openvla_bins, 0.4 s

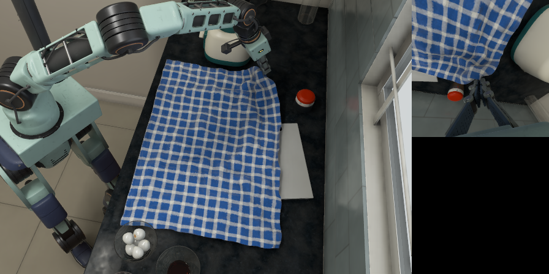R 194 -228 1262, 37 37 86, -43 -75 50, 2. Camera 1029, 3 -56 -83

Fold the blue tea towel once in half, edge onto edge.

63 131 95 125 153 154 0
